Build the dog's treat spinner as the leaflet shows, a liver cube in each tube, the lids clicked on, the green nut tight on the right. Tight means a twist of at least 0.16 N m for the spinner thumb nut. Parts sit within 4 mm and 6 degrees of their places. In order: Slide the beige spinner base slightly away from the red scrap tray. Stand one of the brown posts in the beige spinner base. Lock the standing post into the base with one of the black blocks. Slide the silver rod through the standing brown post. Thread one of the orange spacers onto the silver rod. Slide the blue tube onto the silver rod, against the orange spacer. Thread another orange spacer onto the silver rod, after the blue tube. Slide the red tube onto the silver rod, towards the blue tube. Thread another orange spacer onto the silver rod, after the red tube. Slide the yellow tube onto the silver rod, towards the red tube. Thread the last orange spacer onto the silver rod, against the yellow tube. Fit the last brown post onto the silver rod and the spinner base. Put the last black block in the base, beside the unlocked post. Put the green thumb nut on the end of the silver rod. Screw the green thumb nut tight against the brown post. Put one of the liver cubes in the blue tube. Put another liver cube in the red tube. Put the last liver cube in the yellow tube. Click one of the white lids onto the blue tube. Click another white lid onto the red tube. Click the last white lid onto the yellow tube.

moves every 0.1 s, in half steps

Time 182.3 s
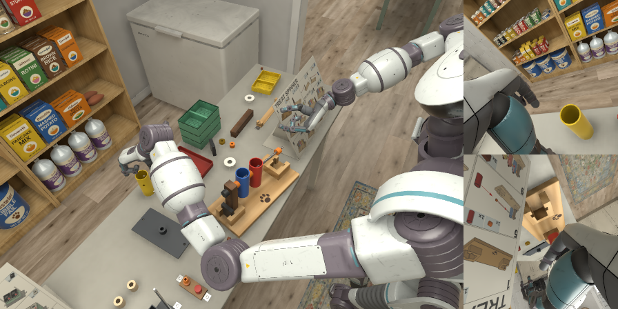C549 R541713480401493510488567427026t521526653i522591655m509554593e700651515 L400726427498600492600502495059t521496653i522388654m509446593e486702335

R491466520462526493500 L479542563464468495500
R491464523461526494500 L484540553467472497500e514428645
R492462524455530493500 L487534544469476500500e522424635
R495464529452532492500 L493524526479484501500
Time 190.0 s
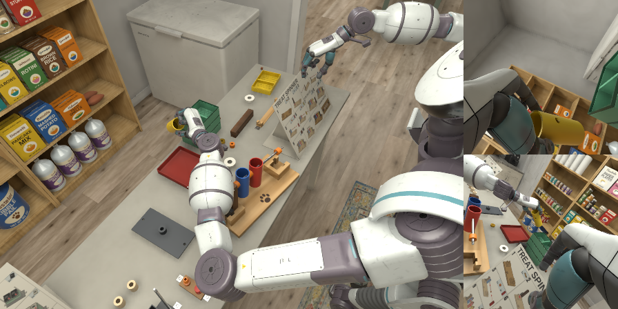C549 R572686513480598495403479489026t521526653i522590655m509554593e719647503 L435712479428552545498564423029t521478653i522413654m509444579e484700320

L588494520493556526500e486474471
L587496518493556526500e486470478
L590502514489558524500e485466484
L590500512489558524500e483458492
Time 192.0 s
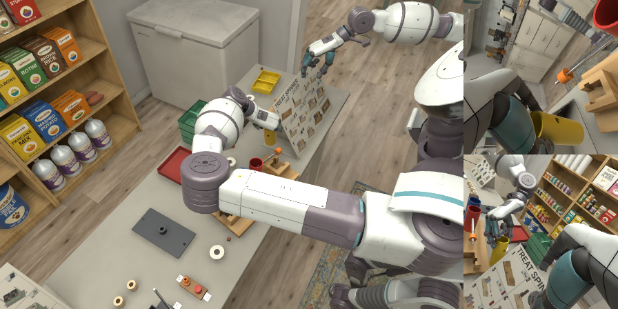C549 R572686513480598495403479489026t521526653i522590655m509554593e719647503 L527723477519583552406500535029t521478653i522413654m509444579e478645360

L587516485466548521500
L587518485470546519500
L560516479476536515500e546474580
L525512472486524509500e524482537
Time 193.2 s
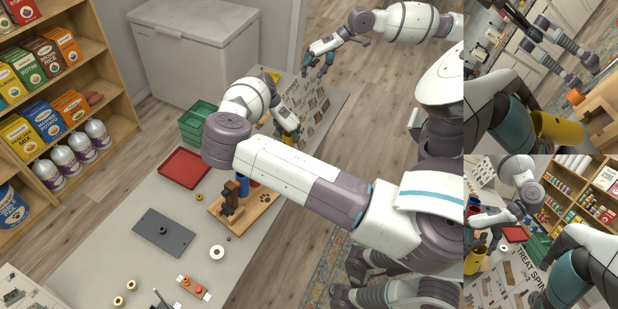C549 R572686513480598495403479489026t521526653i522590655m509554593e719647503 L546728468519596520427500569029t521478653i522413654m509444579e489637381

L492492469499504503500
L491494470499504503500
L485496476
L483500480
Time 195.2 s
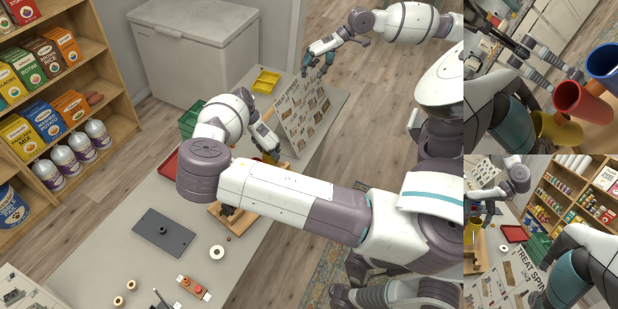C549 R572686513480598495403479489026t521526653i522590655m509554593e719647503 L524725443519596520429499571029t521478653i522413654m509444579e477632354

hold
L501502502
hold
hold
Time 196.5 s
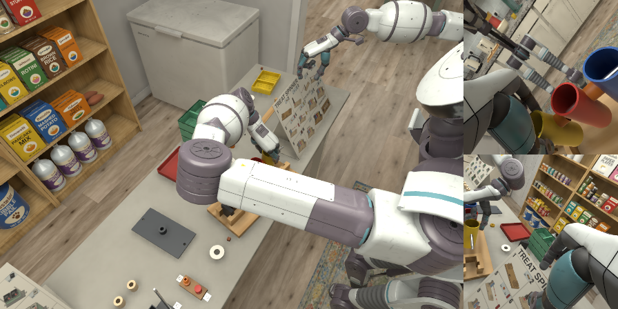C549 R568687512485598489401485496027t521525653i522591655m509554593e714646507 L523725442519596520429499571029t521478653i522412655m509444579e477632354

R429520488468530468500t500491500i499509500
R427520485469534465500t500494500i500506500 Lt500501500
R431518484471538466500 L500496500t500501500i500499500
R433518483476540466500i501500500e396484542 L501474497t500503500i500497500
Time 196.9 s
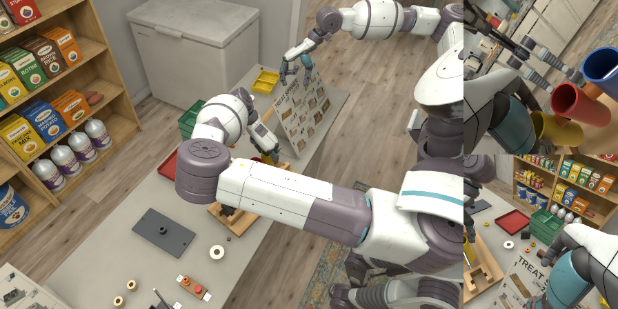C549 R553691508506594466404514523040t521517653i522600655m509554593e693644518 L523724443519596520429499571033t521480653i522410655m509444579e477632354

R435520484479540466500i500499500 L500450496t500506500i499491500m500501504
R434520485483542466500 L494432490500496500500t500508500i499488500m500501508
R435526484486544466500 L487426480498488501500t500507500i499489500m500502509e499450461
R437530483490546466500 L474432455496476505500t500503500i500494500m500500508
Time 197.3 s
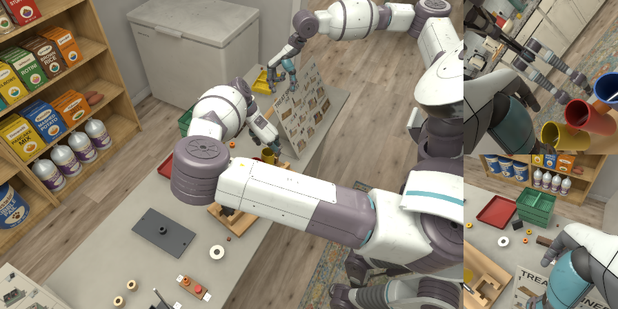C549 R540696504515586451421541546040t521517653i521599655m509554593e672641525 L521711440517597520425499567045t521488653i521398655m509446587e477625349

R440532484493546467500 L463438434495462508500m500500506
R443536481496546467500 L455454415494454509500t500499500
R443536481500548467500 L451462408493448507500m500500502
R444538483503548467500 L449470409493446507500m500500501e502462369
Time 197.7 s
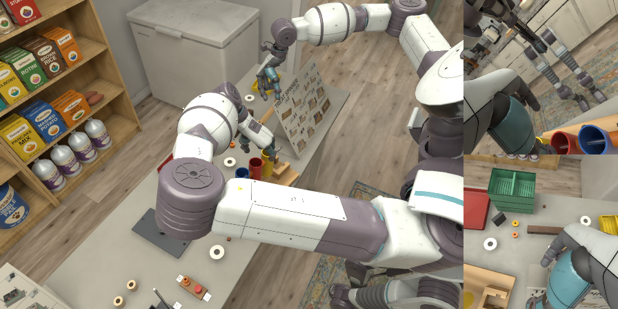C549 R530702501517580443448556564040t521517653i521599655m509554593e651638527 L513702425505598520410496543046t521488653i521397655m509446592e475615326

R444544486507548470500 L450480411493444507500
R445546488512548471500e393486492 L453482414493444504500
R446550489516548473500e392484486 L454484416495444503500
R444552490520548476500 L454484416495446503500
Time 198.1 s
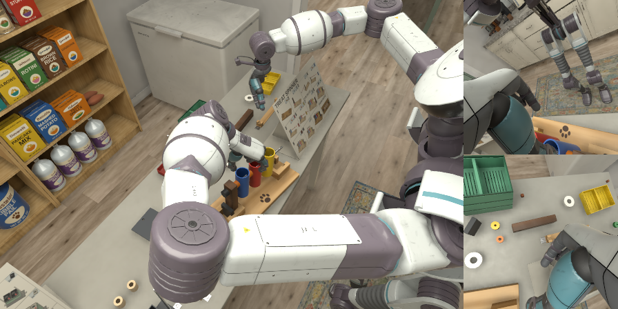C549 R517713498513581443491558581040t521517653i521599655m509554593e629636525 L501698405493599515400493499046t521488653i521397655m509446592e478610299

R444556490523548476500 L455486417497444502500
R447562491527546478500 L457490421497444499500
R445564492530546481500 L456488424498444501500
R445564495535546485500 L457488425500444500500e542536376
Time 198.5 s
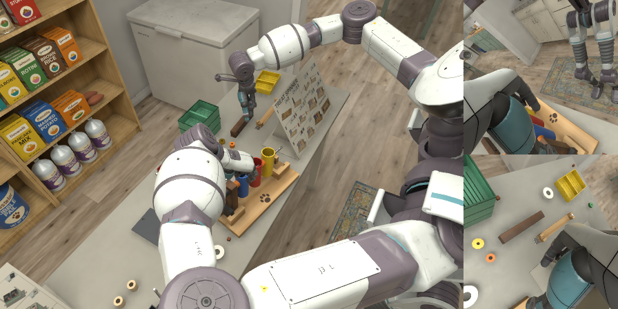C549 R506725497508589456527541587040t521517653i521599655m509554593e607638520 L492695388488599509409492460046t521488653i521397655m509446592e485611273

R446568494537544488500e387514453 L458490427501444497500e543560378
R446572494540542492500e391520448 L457490425502444496500e548568385
R446578497542542495500e393532443 L457490428502444496500
R448586497541540498500e398546437 L457488432504444495500
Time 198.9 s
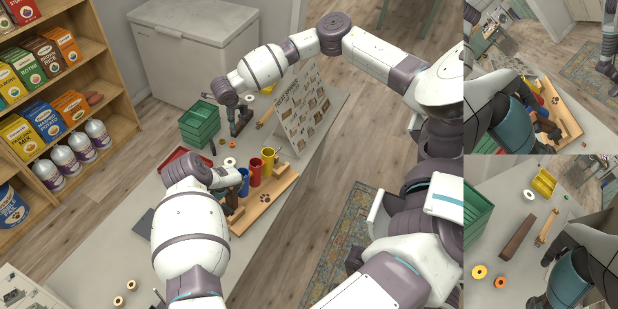C549 R494741498503598480556515582040t521517653i521599655m509554593e585642510 L483693373488599506432496427046t521488653i521397655m509446592e495623250

R454592498539536501500e407556436 L458490434506444494500e562564407
R464582499532528501500e429552443 L458488434507444493500
R477568498523518502500 L457492432507444493500
R487534499514508503500 L457486435510446494500
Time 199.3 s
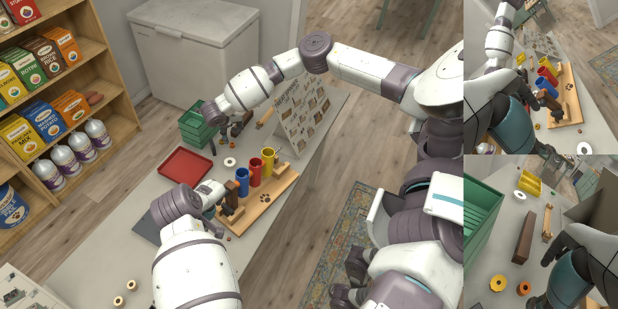C549 R487756498501600499569500572040t521517653i521599655m509554593e570653498 L474691359491599507466503406046t521488653i521397655m509446592e508636232

R498512501506502501500 L458488434512446493500
L458490434511446491500
L457488435512446490500
L455488436514446491500
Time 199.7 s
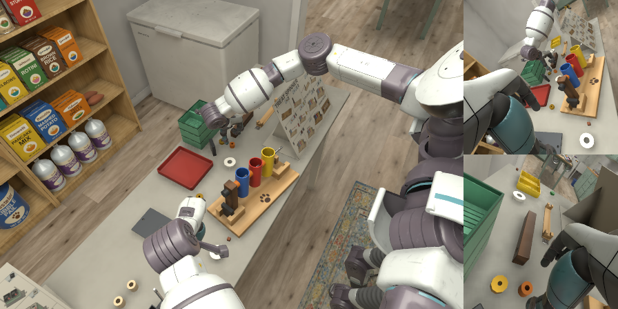C549 R488756498500600500570500572040t521517653i521599655m509554593e569654497 L466688346495599513504513401046t521488653i521397655m509446592e522647219

L458490437514448491500
L466490446512458493500e556544469
L475490461511468495500e540538482
R500500500 L485494481506482498500
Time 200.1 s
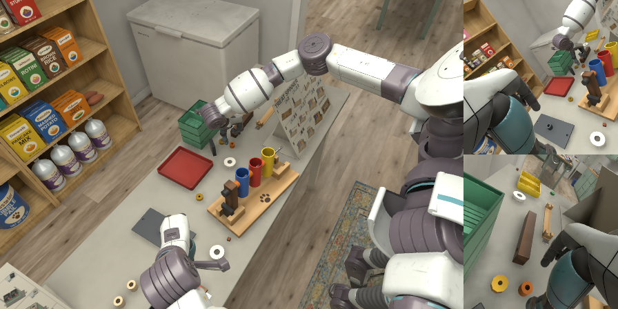C549 R488756498500600500569500572040t521517653i521599655m509554593e569654497 L459686336496598521532521408046t521488653i521397655m509446592e534656213

L494500494
hold
hold
hold
hold
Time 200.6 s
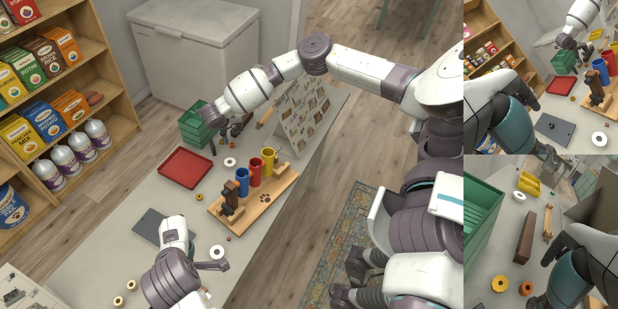C549 R487757498500600500569500572040t521517653i521599655m509554593e569654497 L459687336495598520533521408046t521488653i521397655m509446592e535657212

L502500499
hold
L501500502
hold
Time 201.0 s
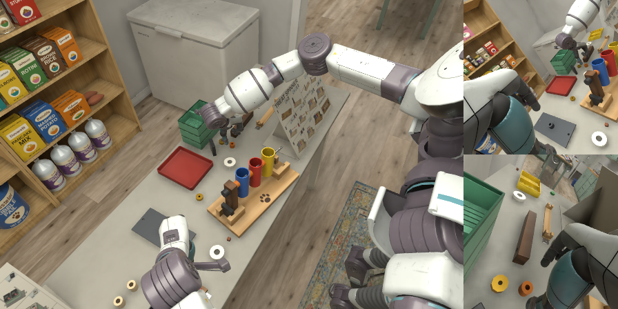C549 R487756498500600500569500572040t521517653i521599655m509554593e569654497 L459686336495598520533521408046t521488653i521397655m509446592e535657212

hold
R499498498
R497508499t500504500i500497500
R496524500t500505500i500495500
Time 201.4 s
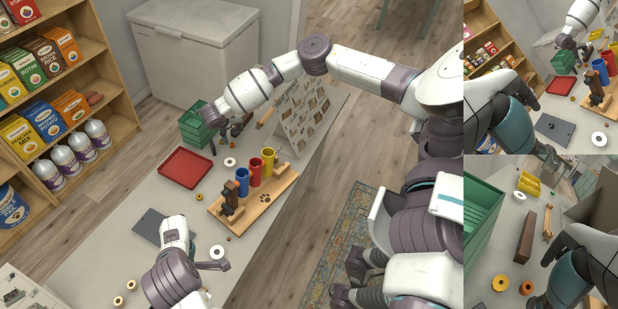C549 R487757498500600500569500572037t521518653i521598655m509554593e568654497 L459686336495598520533521408046t521488653i521397655m509446592e535657212

R494540502i500495500
R494546502t500504500i500495500
R497542502t500504500i500495500
R500538500i500495500e492518491
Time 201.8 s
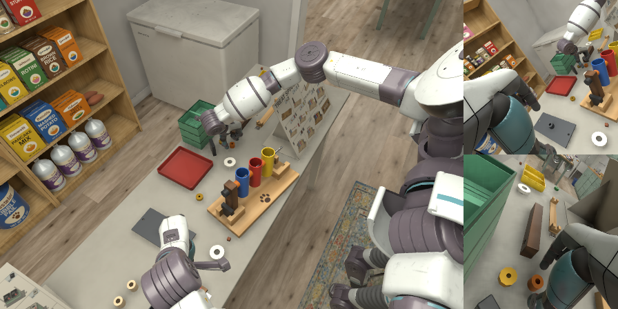C549 R486766498501600500569500572029t521523653i522592655m509554593e567660495 L459687336495598520533521408046t521488653i521397655m509446592e535657212

R500526500t500504500i500495500
R500512500t500504500i500495500
Rt500504500i500495500
Rt500504500i500495500
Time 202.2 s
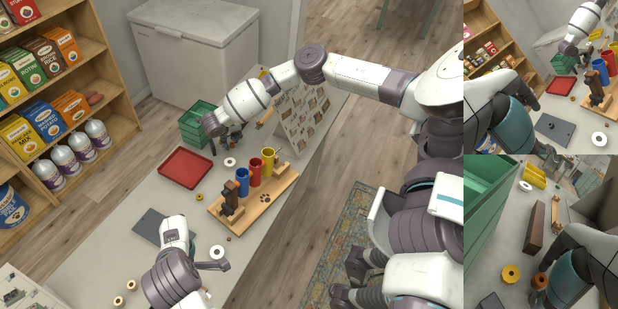C549 R486769499500600500569500572022t521527653i522586655m509554593e566662494 L459686336495598520533521408046t521488653i521397655m509446592e535657212

Rt500504500i501495500
Rt500504500i501495500
Rt500505500i501495500
Rt500505500i500495500
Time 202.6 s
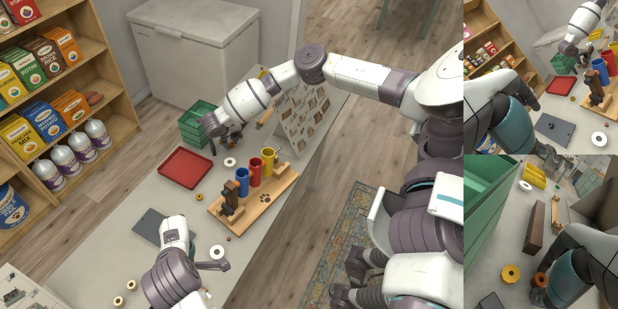C549 R486769499500600500569500572014t521532653i523580655m509554593e566662494 L459686336495598520533521408046t521488653i521397655m509446592e535657212

Rt500505500i500495500
Rt500505500i500495500
Rt500502499i500497499
Rt500507498i501493498m500500497
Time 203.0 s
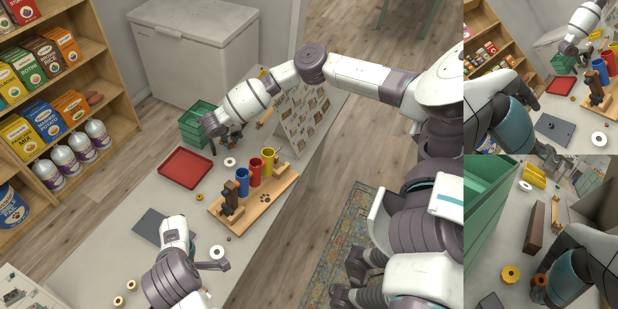C549 R486769499500600500569500572011t521534653i523577655m509554593e566662494 L459686336495598520533521408046t521488653i521397655m509446592e535657212

Rt501512497i502488496m500499496
Rt501514496i502487496
Rt502515497i502486496m500500496
Rm500500496
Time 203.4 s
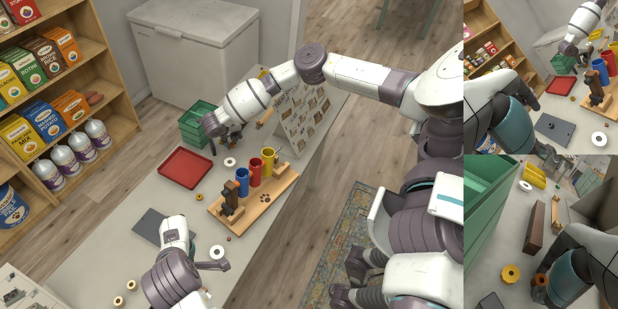C549 R486769499500600500569500572009t520536653i524576655m509554588e566662494 L459686336495598520533521408046t521488653i521397655m509446592e535657212

Rm500500496
R501486497m500500496
R501458497498500501500
R506430487490502506500m500500496
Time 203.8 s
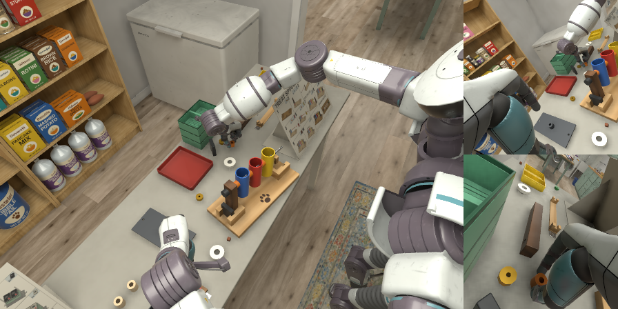C549 R486765498500600500569500572009t520536653i524576655m509554584e567660495 L459687336495598520533521408046t521488653i521397655m509446592e535658212

R518418469478502514500e556446552
R532424449465502520500m500500497e579452566
R537430439457504525500e598468573
R543442433452506528500t503514496m500501498e610490572
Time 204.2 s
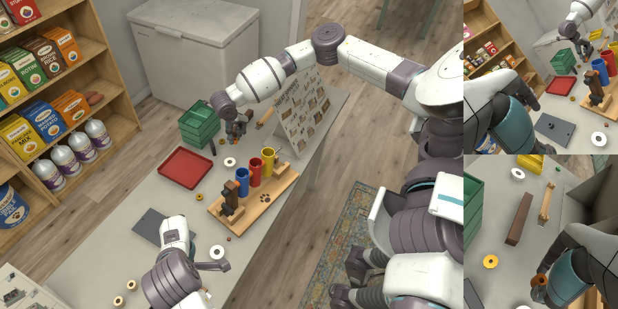C549 R492748486484596476569528567009t520536653i524576655m509554580e581650507 L459687336495598520533521408046t521488653i521397655m509446592e535657212

R544442432450508529500e618498567
R545442433450508529500e619506557
R549448436449510528500e619516550
R551448439449512528500e625520544
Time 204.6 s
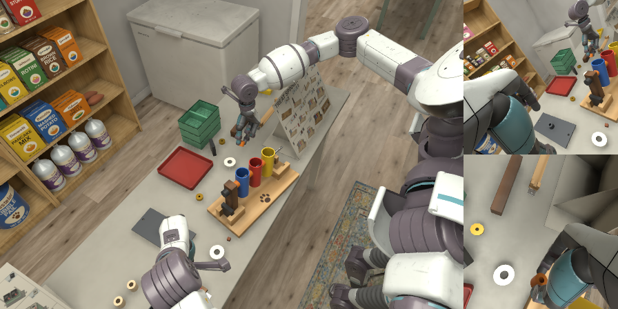C549 R500736471464578449564561547009t521536653i524576655m509555579e605651519 L459687336495598521533521408046t521488653i521397655m509446592e535657212

R556448443449512528500e631524538
R561448450450512529500e636526532
R564450459451514531500e644528525
R573454473452514533500e654528516
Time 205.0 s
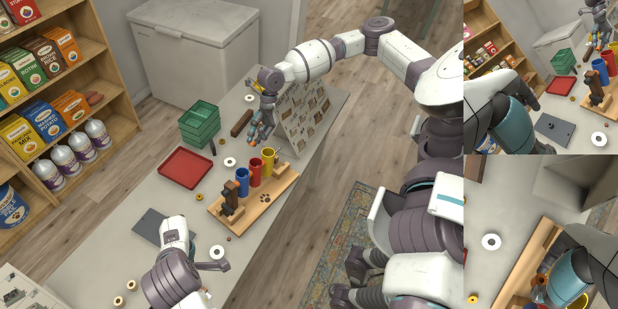C549 R512724461445549432552584518009t521536653i524576655m509555579e631655526 L459687336495598521533521408046t521488653i521397655m509446592e535657212

R581460489454514536500
R591476509461514539500
R600492527469512541500
R602512537480510543500
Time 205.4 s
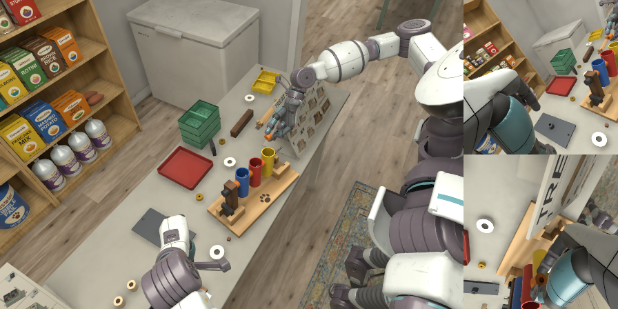C549 R530718463430515430528596492009t521536653i524576655m509555579e666659525 L459686336495598521533521408046t521488653i521397655m509446592e535657212

R600532538491508541500
R594552528500504538500
R583568516508500535500
R554566496511498529500
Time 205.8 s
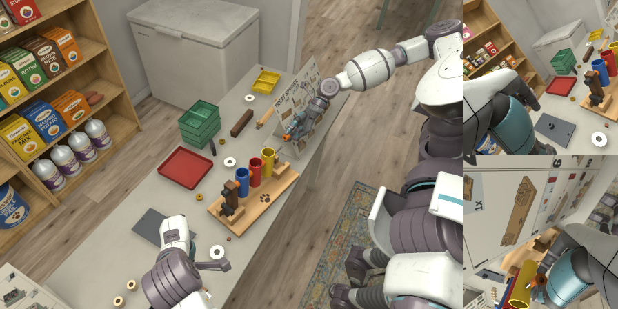C549 R547728467427497431502600493009t521536653i524576655m509555579e691658518 L459686336495598521533521408046t521488653i521397655m509446592e535657212

R518546479509498518500
R491522475
R490508485501500502500
hold
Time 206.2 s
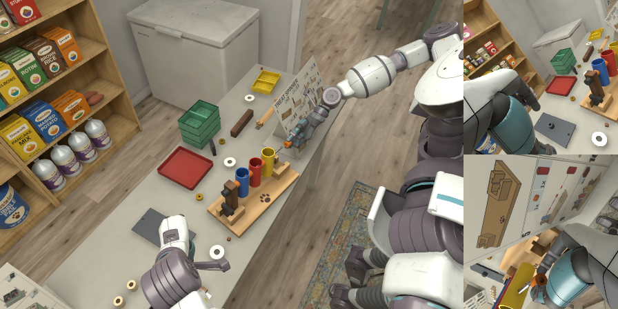C549 R547732464428494431496600496009t521536653i524576655m509555579e691660518 L459687336495598520533521408046t521488653i521397655m509446592e535657212

hold
Rt504513497m500501499
hold
hold
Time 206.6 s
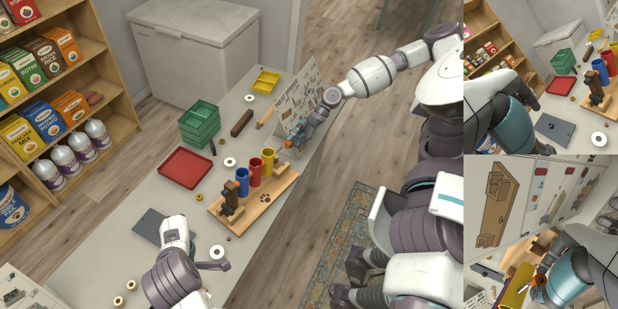C549 R547732464428494431496600496010t522536653i524576655m509556578e691660518 L459686336495598520533521408046t521488653i521397655m509446592e535657212

R498502501
R498502501
hold
hold
R497502499
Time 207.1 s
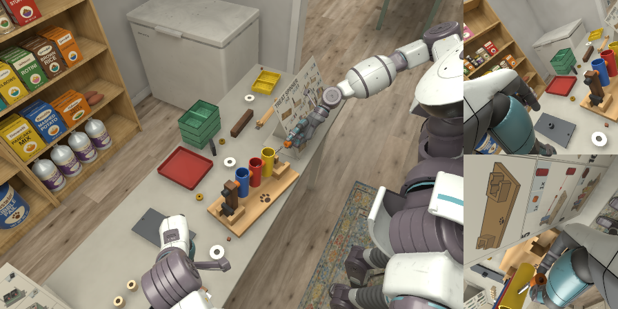C549 R547733464428494431496600496010t522536653i524576655m509556578e691660518 L459686336495598520533521408046t521488653i521397655m509446592e535657212

R492502498
R489504498500498500500
R489504498500496500500
R489504498
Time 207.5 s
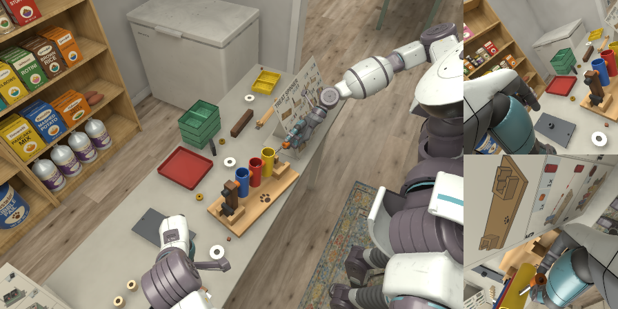C549 R545733463429494430496600496010t522536653i524576655m509556578e689662518 L459686336495598520533521408046t521488653i521397655m509446592e535657212

R489504498502498499500
R490502495
R490500492
R492498491
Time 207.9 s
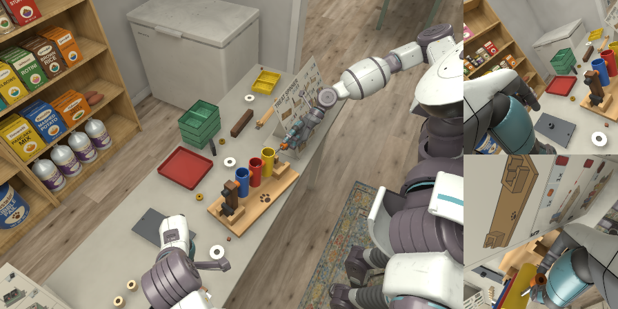C549 R543734462429495429497600497010t522536653i524576655m509556578e687663519 L459686336495598520533521408046t521488653i521397655m509446592e535657212

R492498491t501514496
R492500491e489498505
R492500491
R491500494
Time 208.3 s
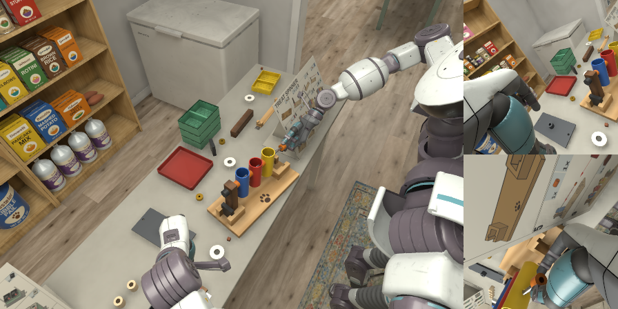C549 R541734460429495429497600497009t522536653i524576655m509556578e685663520 L459687336495598520533521408046t521488653i521397655m509446592e535657212

R491498494
R493500493
hold
R499500498
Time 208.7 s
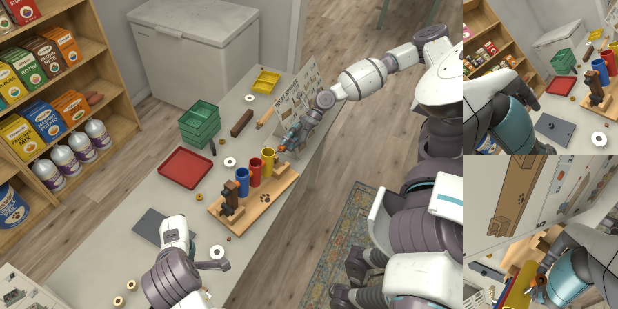C549 R540733459429495429497600497010t521536653i524576655m509556578e683664520 L459686336495598520533521408046t521488653i521397655m509446592e535657212

hold
hold
R488500489
R477500479
R475498476
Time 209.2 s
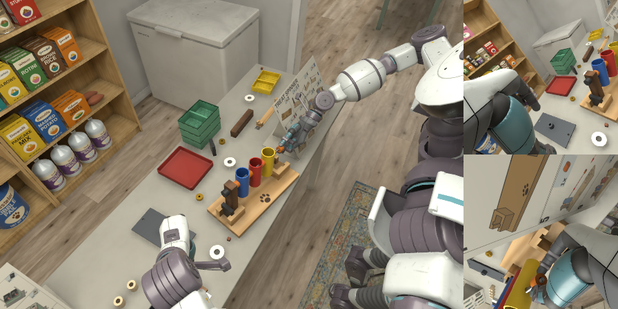C549 R538733457430495429497600497010t521536653i524576655m509556578e681665521 L459686336495598520533521408046t521488653i521397655m509446592e535657212

R478498481
R487500487
hold
hold
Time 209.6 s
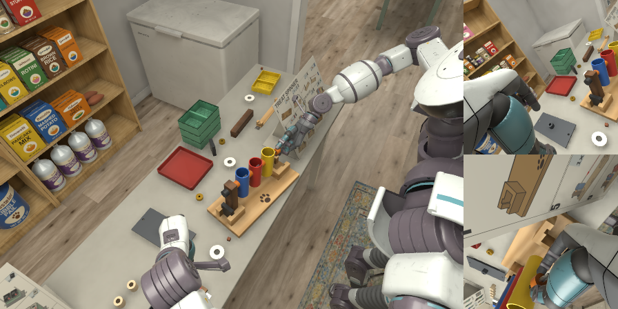C549 R535733454429495429497600497010t521536653i524576655m509556578e678666522 L459686336495598520533521408046t521488653i521397655m509446592e535657212

R501500502t502510498i501490497
R501500502t501504499i501497499
Rt500499500i500501500
R501502502
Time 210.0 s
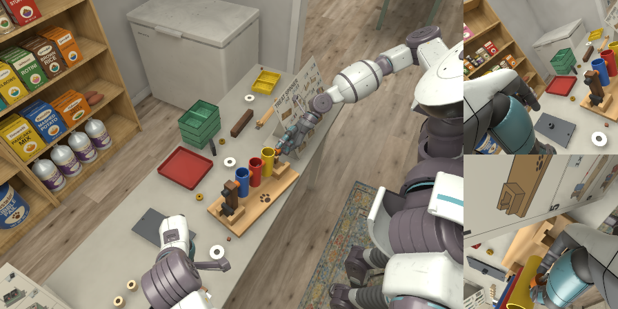C549 R535733455429495429497600497011t521535653i524577655m509556578e678666521 L459686336495598520533521408046t521488653i521397655m509446592e535657212

Rt500499500i500501500
hold
Rt500498500i499503500
R501500502t501494500i499508500m500498503
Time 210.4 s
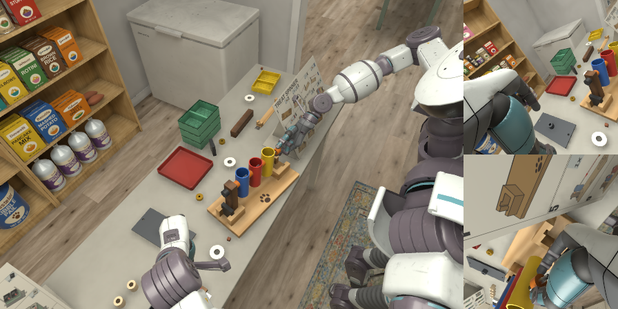C549 R535733455429495429497600497014t521533653i524578655m509556578e678666521 L459686336495598520533521408046t521488653i521397655m509446592e535657212

R511500510t500490500i498511500m500497506
R523500521t500493500m500499511
R536500534t500498500m500500510
R544494543499502503500m500501508
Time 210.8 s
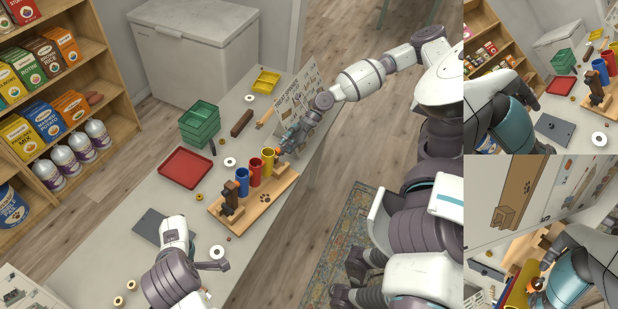C549 R539733459429495429497600497026t521525653i522589655m509554588e683664520 L459686336495598520533521408046t521488653i521397655m509446592e535657212

R543470546504508507500t500502500m500500503
R534440538510512515500m500501502
R508414521519512526500
R482406505525510536500
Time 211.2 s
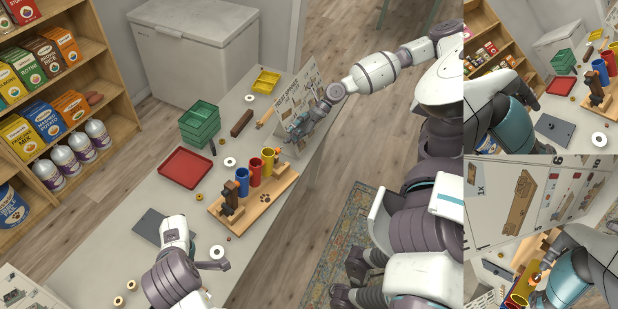C549 R546723467425493434487599504025t521527653i522590655m509554592e695657517 L459686336495598520533521408046t521488653i521397655m509446592e535657212

R460410490530504543500
R449424480532498543500
R447438477535492544500
R447446477537490543500e460512516
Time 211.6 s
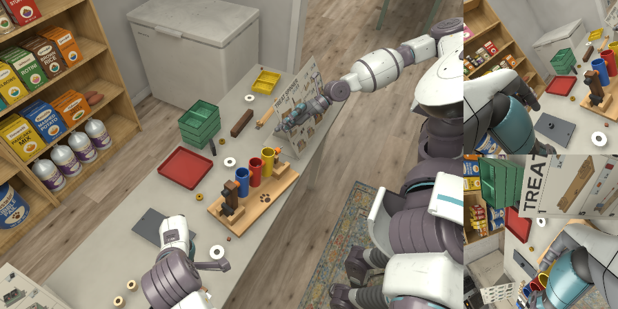C549 R537706463429486431458587526025t521527653i522590655m509555592e694657517 L459686336495598520533521408046t521488653i521397655m509446592e535657212

R449454480539490539500e454508517
R450458482539488539500
R455468488540488536500
R457472496539490535500e465534508
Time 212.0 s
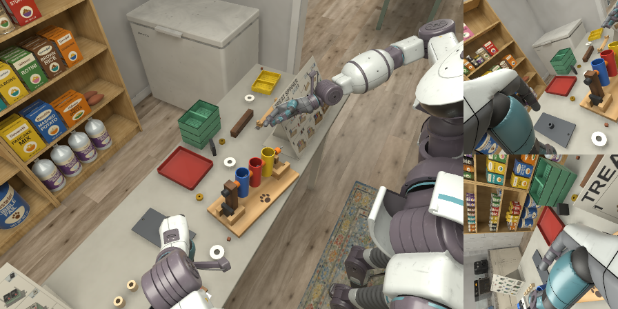C549 R528698459438488423437566541025t521527653i522590655m509555592e684659520 L459686336495598520533521408046t521488653i521397655m509446592e535657212

R457474503540492534500e471540507
R459480507542492533500
R459480514546492532500
R459484517545494530500e465516505
